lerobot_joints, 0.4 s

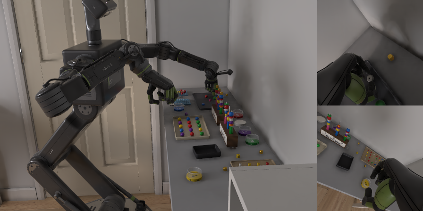R joints 82 80 -57 132 81 -82 43, 390 -285 239, 0 1 -100, 99 16 0, 13, tips 17 27 106, 18 67 107, 7 44 74, -10 40 66, -21 39 60. L joints 76 60 -94 71 53 -85 114, 494 554 2, 0 0 -100, 9 -100 0, 10, tips 18 -29 106, 18 -65 108, 6 -43 74, -9 -40 66, -21 -39 59. Torso joints 372. Base. Camera 673 -1431 660, -24 91 -34, 97 24 -4
{"right_j1.pos": 81.8, "right_j2.pos": 80.3, "right_j3.pos": -56.8, "right_j4.pos": 132.0, "right_j5.pos": 81.0, "right_j6.pos": -81.7, "right_j7.pos": 42.6, "right_grip.pos": 13, "right_thumb_x.pos": 17.2, "right_thumb_y.pos": 27.2, "right_thumb_z.pos": 106.5, "right_index_x.pos": 17.5, "right_index_y.pos": 66.6, "right_index_z.pos": 107.5, "right_middle_x.pos": 6.6, "right_middle_y.pos": 43.7, "right_middle_z.pos": 74.1, "right_ring_x.pos": -9.6, "right_ring_y.pos": 40.0, "right_ring_z.pos": 65.9, "right_little_x.pos": -21.4, "right_little_y.pos": 38.5, "right_little_z.pos": 59.9, "left_j1.pos": 76.1, "left_j2.pos": 60.4, "left_j3.pos": -94.2, "left_j4.pos": 71.3, "left_j5.pos": 53.3, "left_j6.pos": -85.2, "left_j7.pos": 113.7, "left_grip.pos": 10, "left_thumb_x.pos": 17.8, "left_thumb_y.pos": -29.1, "left_thumb_z.pos": 106.3, "left_index_x.pos": 17.6, "left_index_y.pos": -64.9, "left_index_z.pos": 107.9, "left_middle_x.pos": 6.4, "left_middle_y.pos": -43.4, "left_middle_z.pos": 74.0, "left_ring_x.pos": -9.4, "left_ring_y.pos": -39.8, "left_ring_z.pos": 65.9, "left_little_x.pos": -21.4, "left_little_y.pos": -39.5, "left_little_z.pos": 59.4, "t1.pos": 372.4, "forward.pos": 0.0, "left.pos": 0.0, "turn_left.pos": 0.0}

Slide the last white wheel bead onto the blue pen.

{"right_j1.pos": 81.8, "right_j2.pos": 80.3, "right_j3.pos": -56.8, "right_j4.pos": 132.0, "right_j5.pos": 80.9, "right_j6.pos": -81.7, "right_j7.pos": 42.6, "right_grip.pos": 14, "right_thumb_x.pos": 17.1, "right_thumb_y.pos": 26.6, "right_thumb_z.pos": 106.4, "right_index_x.pos": 17.5, "right_index_y.pos": 66.6, "right_index_z.pos": 107.4, "right_middle_x.pos": 6.6, "right_middle_y.pos": 43.8, "right_middle_z.pos": 73.6, "right_ring_x.pos": -9.6, "right_ring_y.pos": 40.6, "right_ring_z.pos": 65.4, "right_little_x.pos": -21.3, "right_little_y.pos": 38.6, "right_little_z.pos": 59.9, "left_j1.pos": 76.1, "left_j2.pos": 60.4, "left_j3.pos": -94.2, "left_j4.pos": 71.3, "left_j5.pos": 53.3, "left_j6.pos": -85.2, "left_j7.pos": 113.6, "left_grip.pos": 5, "left_thumb_x.pos": 17.8, "left_thumb_y.pos": -31.4, "left_thumb_z.pos": 106.4, "left_index_x.pos": 18.3, "left_index_y.pos": -60.6, "left_index_z.pos": 108.1, "left_middle_x.pos": 6.4, "left_middle_y.pos": -43.6, "left_middle_z.pos": 73.6, "left_ring_x.pos": -9.5, "left_ring_y.pos": -39.9, "left_ring_z.pos": 65.4, "left_little_x.pos": -21.1, "left_little_y.pos": -39.5, "left_little_z.pos": 58.7, "t1.pos": 372.4, "forward.pos": -0.1, "left.pos": -0.2, "turn_left.pos": 0.0}
